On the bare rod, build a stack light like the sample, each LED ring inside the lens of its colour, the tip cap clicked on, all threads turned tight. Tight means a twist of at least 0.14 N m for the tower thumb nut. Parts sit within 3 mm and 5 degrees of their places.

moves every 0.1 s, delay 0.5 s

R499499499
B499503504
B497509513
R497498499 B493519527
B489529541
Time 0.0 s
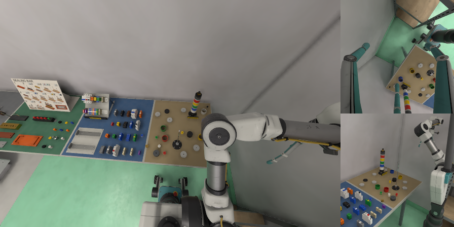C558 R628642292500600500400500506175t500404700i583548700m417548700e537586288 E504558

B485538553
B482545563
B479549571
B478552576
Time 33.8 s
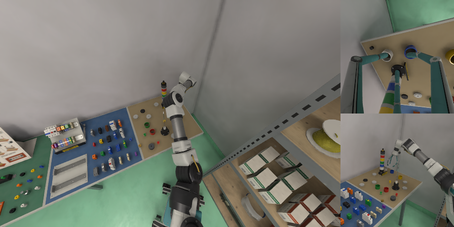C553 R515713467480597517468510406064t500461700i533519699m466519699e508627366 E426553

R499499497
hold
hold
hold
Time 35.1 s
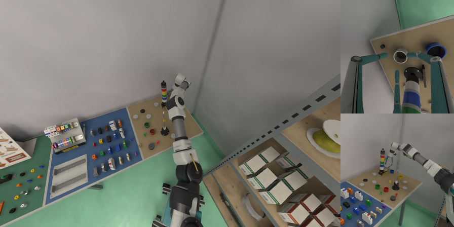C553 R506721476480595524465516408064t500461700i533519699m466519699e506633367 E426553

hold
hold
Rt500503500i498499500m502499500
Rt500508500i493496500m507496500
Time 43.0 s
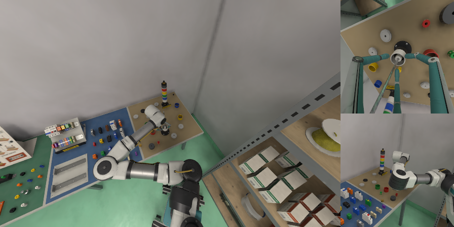C553 R488705376522595521407514534061t500462699i531518699m467518699e430638278 E426553

R501432498e513466505
R501435499
R501438499
R503450498
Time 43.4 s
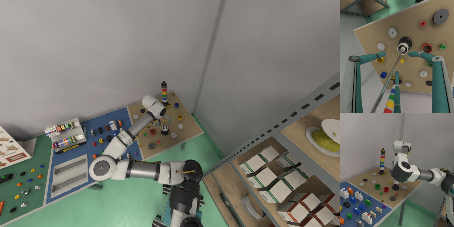C553 R488683376522595521407514534077t500455700i539522699m461522699e433625278 E426553

R506463497
R515482495
R524498494499501501500e506490506
R531518496499501502500
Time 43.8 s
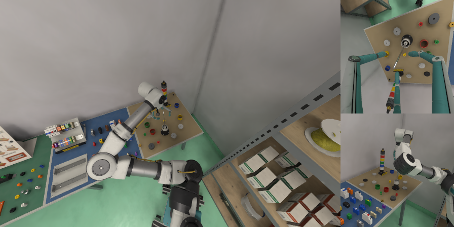C553 R487658376522595521407514534077t500455700i539522699m460523700e436615279 E426553

R534533501498501502500
R534546506498501502500
R532553511497502503500e501504531
R530556513497502504500
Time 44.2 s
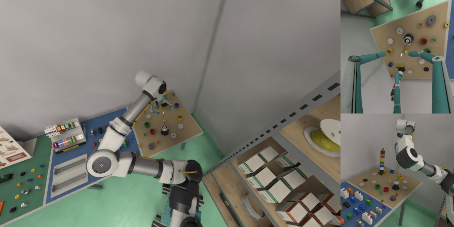C553 R492649375522595521407514535077t500455700i539522699m460523700e439610280 E426553

R528557514497502505500
R527558514496503505500
R526559515495503506500
R525559514495503507500e514506552
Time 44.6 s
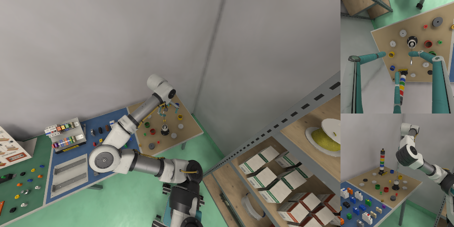C553 R502660376520596518407513535077t500455700i539522699m460523700e440609287 E426553

R525559513495503507500e519506554
R523560510495504507500e520507551
R520560508495504507500
R516560505496503507500
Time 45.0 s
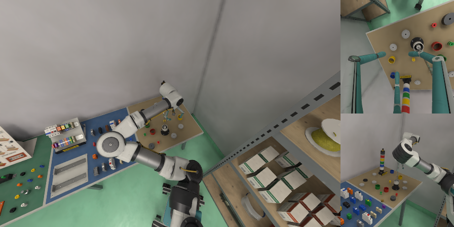C553 R511681381515598513408509537077t500455700i539522699m460523700e443611302 E426553

R512557503497503506500
R508547501498502504500
R504534500
R502517499500501501500
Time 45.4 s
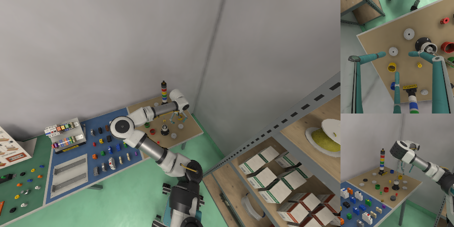C553 R519702385507600505409504541077t500455700i539522699m460523700e449613320 E426553

R501506498
hold
hold
hold
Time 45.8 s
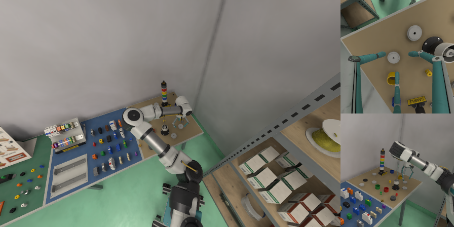C553 R522723386500600500410500544077t500455700i539522699m460523700e454618330 E426553

hold
hold
R499507499500499500500
R498514500
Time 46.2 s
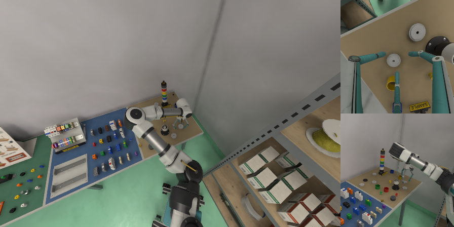C553 R522725386500600500410500544077t500455700i539522699m460523700e454619331 E426553

R498520500
R499518500
R500511499
hold
R501500498
hold
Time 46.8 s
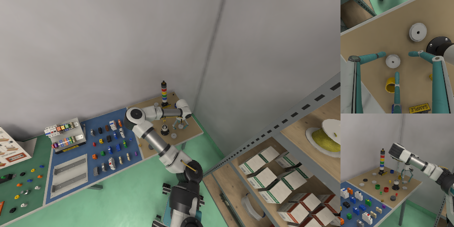C553 R522729386500600500410500544077t500455700i539522699m460523700e454621332 E426553

hold
R500499499t500503500i498499501m503499500
Rt500508500i493496501m508496500
Rt500512500i490494501m511494500
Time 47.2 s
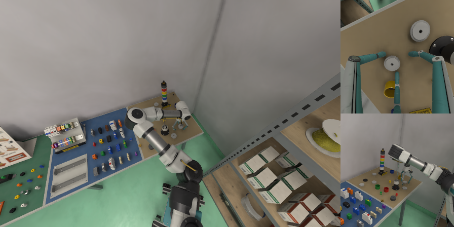C553 R521732386500600500410500544077t500455700i539522699m460523700e454622333 E426553

Rt500502500i498499500m502499500
Rt500506498i492495498m507496498
Rt500511498i486492497m513492497
R501497499t500513498i484491497m515491497
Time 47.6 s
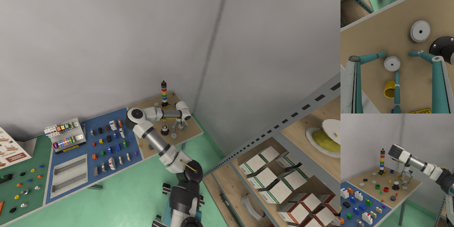C553 R521732386500600500410500544071t500458700i537521700m463521700e454622333 E426553

R501486499m512490497
R500472499t500511498i495497499m510486497
R499454500500502500500t500508499i502501501m505487499
R497441501500503500500t500506499i505503501m502489499e500478485
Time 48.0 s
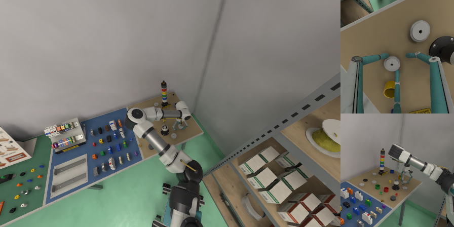C553 R521732386500600500410500544048t500467699i522512698m473519699e454622333 E426553

R493434504500504500500t500504500i507504502m501491499e500477483
R489432506500505500500t500504500i506504501m502493499e500479483
R484433508499506500500t500503500i505503501m503495499e499483484
R479434509499507500500
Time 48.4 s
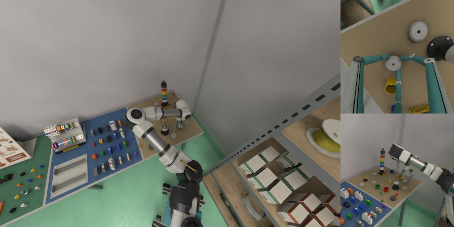C553 R521722386500600500410500545044t500468699i517509697m473519700e454619331 E426553

R476435507500507500500t500505499i500500501m505494499
R474436504500507501500t500507498i496498499m508492498
R472437500500507501500t500508499i495497499m509491498
R471437497500507501500t500507499i497498499m508492498e499488484
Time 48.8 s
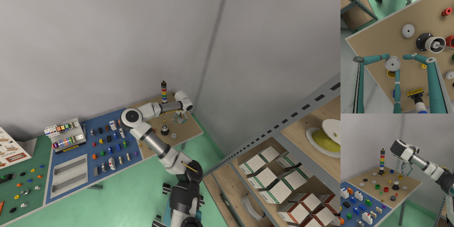C553 R517699389500600500413500550051t500467700i524514699m470518700e453611324 E426553

R468439493500507500500t500506499i501500500m506492498e498488481
R466441489500506500500t500505499i503502501m504493499
R463450482499505500500t500504499i504502501m503494499
R463461478499504500500t500503499m502495499
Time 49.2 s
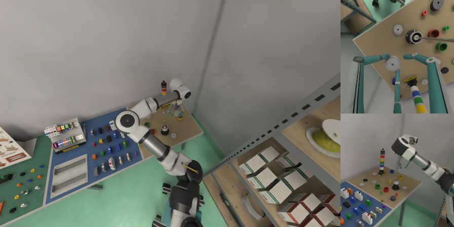C553 R507677390500600500418500557047t500467699i521512698m471518700e452606317 E426553

R468474477499503501500i503502500e492499478
R475484480500502501500t500504500i500500499m505494499e496495479
R486492488t500507499i495497499m510491498e500494487
R494496494t500511498i490494498m514488496
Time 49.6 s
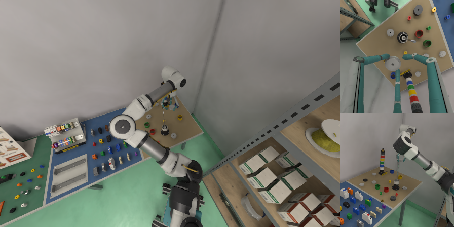C553 R497660388500600500422500563050t500467699i523513699m471519700e450603308 E426553

Rm512489497
R501499499t500508499i499500500m507490498
Rt500506499i505503501m504491499
Rt500504499i507504501m502492499
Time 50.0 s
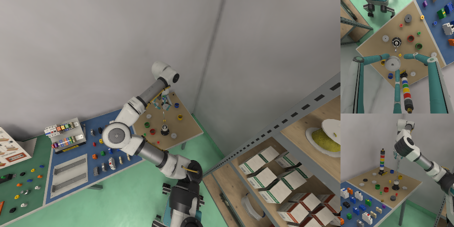C553 R487653381500600500424500565048t500467700i522512698m472518700e448601300 E426553

Rt500504499i506503501m501493499
Rt500503499i504503501m501495499
Rt500504500i501501501m504494499
Rt500507499i496498499m510491498
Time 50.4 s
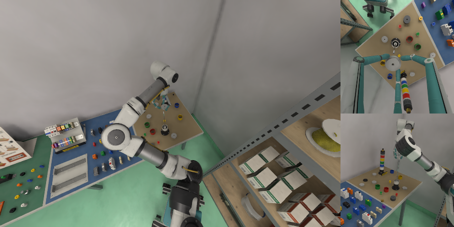C553 R487653381499600500424500565045t500468699i519511697m473519700e448601299 E426553

Rt500510498i492495498m513490497
R500499497t500509498i495497498m510491497
R499499492t500507499i501500500m506491498
R496500485t500505499i505503501m503492498
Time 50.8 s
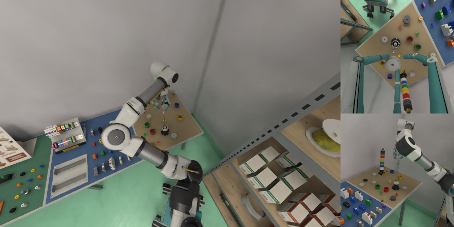C553 R487653381499600500424500565051t500467699i524514699m470518700e448600299 E426553

R495500479501501499500t500504500i505503502m502493499
R494500478t500503499i504503501m501494499
R496502484m503494499
R499504491t500504499i501500500m504494499
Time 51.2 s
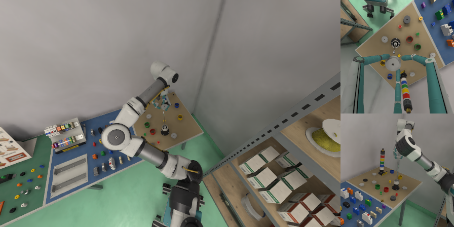C553 R487653380499600500424500565045t500468699i519511697m473519700e448601299 E426553

R501506497t500507499i496497499m509491498
R501508499t500512498i490494498m514488497
R500516499501500499500m515488496e495508500
R500527498501500497500t500510498i496498499m511489497
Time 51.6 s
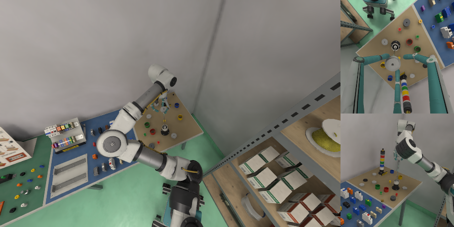C553 R485654374500600501424500566051t500467699i524514699m470518699e445603292 E426553

R498540497503500492500t500507499i503502501m506489498
R497550497505500486500t500505499i506504501m503491498
R495556497507500482500t500504499i507504501m502492499
R496558497507500482500t500503499i506503501m502494499e473561476
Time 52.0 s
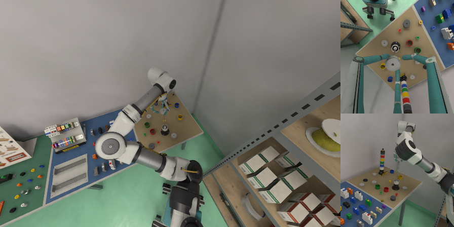C553 R485657374501600501425500566043t500468699i516509697m473519699e444604292 E426553

R498560497505500487500e480555482
R500562497503500493500t500507499i498499500m508492498e487545490
R501563498t500511498i491495498m514489497e490541497
R501560499t500512498i490494498m516488496e493536501
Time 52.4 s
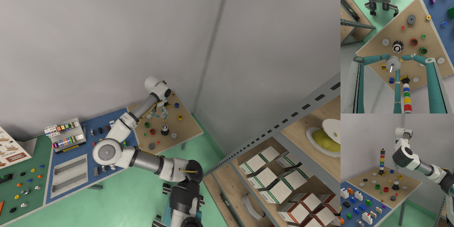C553 R484673374514599506425507566048t500467699i521512698m471518699e436618287 E426553

R501550499t500510499i495497499m513489497e495530502
R501538498t500507499i502501501m507490498e497523502
R501524498t500505499i506504501m504490498
R501515498t500504499i507504501m502492499
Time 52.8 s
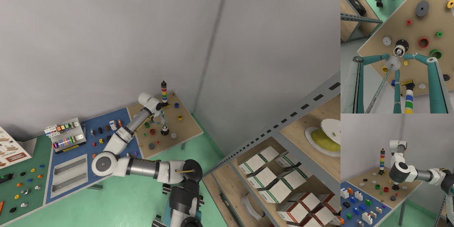C553 R484698374526596510426513566045t500468699i518511697m472518699e430636281 E426553

Rt500503499i506504501m502493499
Ri505503501m502495499
Ri502501501m504494499
Rt500507499i496497499m509491498
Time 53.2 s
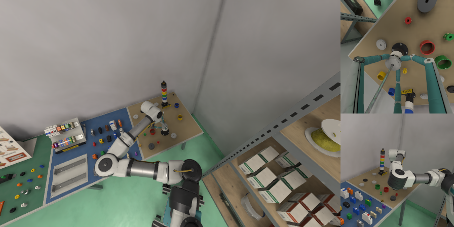C553 R484711374526596510426513566045t500468699i518510697m472519699e428644281 E426553

Rt500510498i491494497m514488496
Rt500508499i494496499m511491498
R500499499t500502500i502502501m503497500
Rt500499500i507505502m498500500
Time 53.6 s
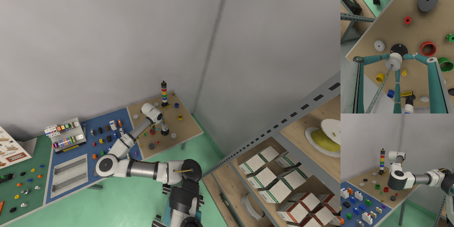C553 R484713374526596510426513566051t500468699i524514699m470519699e428646282 E426553

Rt500498500i507505501m497500500
R501497499t500498500i506503501m497500500
R501487499t500497500i504502500m497501500
R499476498t500494500i507504500m495502500
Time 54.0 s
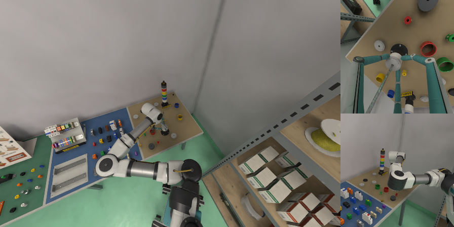C553 R484713374526596510426513566045t500468699i518510697m472519699e428645282 E426553

R492469496i508505500
R484469493i507504501m498500500
R478476492500499500500
R475485493500497501500t500499500m500499500
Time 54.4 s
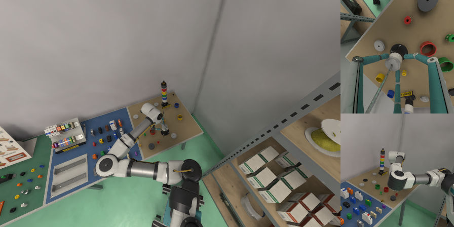C553 R484712374526596510426513566056t500465699i527515699m468520699e428645281 E426553

R469494500500493503500e500495490
R463499506501488505500
R459503512501483507500
R458505514501481508500
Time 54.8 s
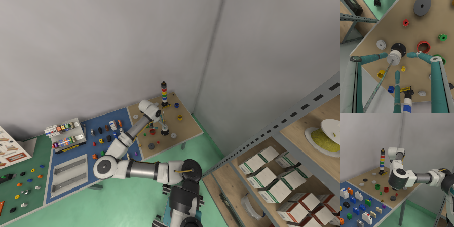C553 R480702373526596510426513566068t500460699i535520699m465521699e429641278 E426553

R460505514500479509500
R462505512500479509500
R465504509500479509500
R467503507499479509500e502490509
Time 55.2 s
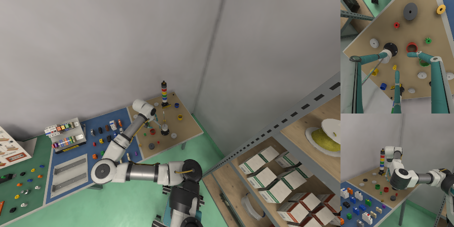C553 R466701375518597514416508554068t500460699i535520700m465521699e429639275 E426553

R468502505498479509500
R469501503498479509500
R469501500497479509500
R468501496497479509500
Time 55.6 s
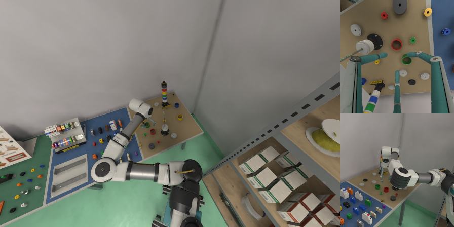C553 R453703379506598517406500534068t500460699i535520700m465521699e430637276 E426553

R469502493496479508500
R469503489496479508500
R470505483495479507500
R471509476495479507500
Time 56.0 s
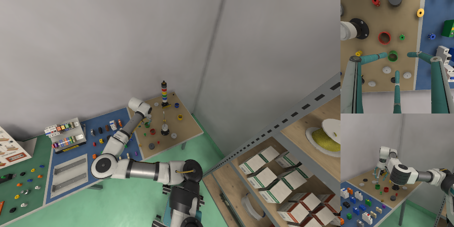C553 R439705380491599513401490507068t500460699i535520700m465521699e431633279 E426553

R473513469494480507500
R475517463494480507500
R478521459494480506500e499503490
R481525459494482505500
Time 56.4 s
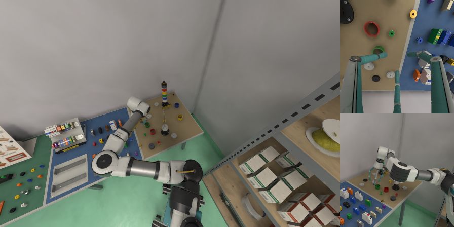C553 R429706377481598505403482485068t500460699i535520700m465521699e431631281 E426553

R486525467495486504500
R491522479497490502500
R496514490
R499506496
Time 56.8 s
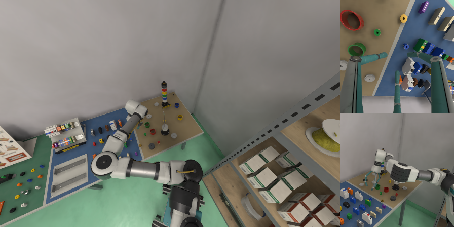C553 R419712365474596492411473464068t500460699i535520700m465521699e431632278 E426553

hold
R501499499500500501500
hold
hold
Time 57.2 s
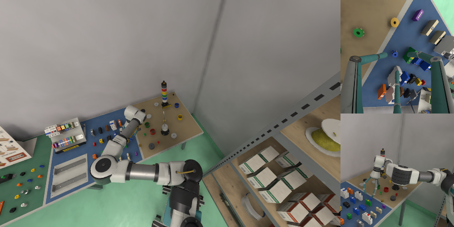C553 R415720355472595484418468453068t500460699i535520700m465521699e430635275 E426553

hold
Rt500502500i498498500m502498500
Rt500508500i493496500m507496500
Rt500511500i490494500m510494500
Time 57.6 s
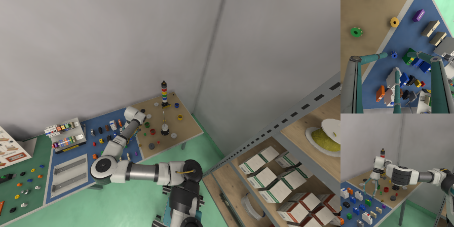C553 R415721355472595484418467453068t500460699i535520700m465521699e430635275 E426553

Rt500511500i489494500m510494500
Rt500501500i497498499m503498499
Rt500506499i492495498m508495498
Rt500504500i497499500m503498500
Rt500504501i498499501
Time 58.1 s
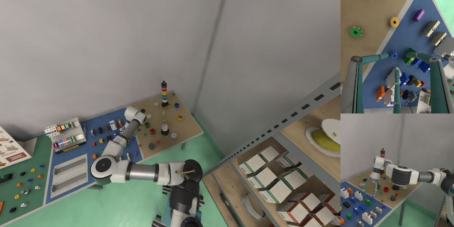C553 R415721356472595484418467453050t500469699i527516700m473516700e430635275 E426553

Rt500501500i498499500m502499500
Rt500506499i491495498m509495498
R501499499t500501500i501500500m500500501
R502505499t500498501m497502501
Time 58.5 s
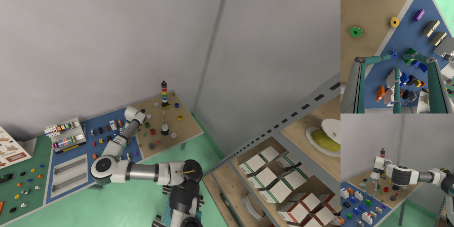C553 R415721356472595484418467453035t500475699i520511698m479512698e430635275 E426553

R502512498499499499500
R502517498
R501519499
R501517499
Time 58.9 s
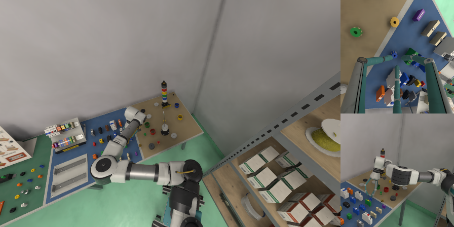C553 R415721356472595484418467453025t500479699i516509698m484509698e430635275 E426553

R501514499
R501508498
hold
hold
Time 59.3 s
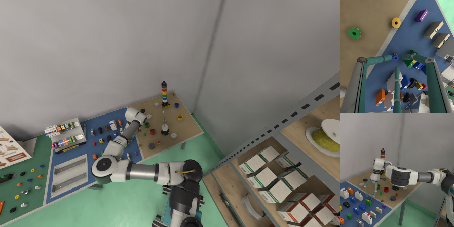C553 R415727355473595483418468452036t500475700i521512699m479512699e430638277 E426553

R501499499
hold
hold
hold
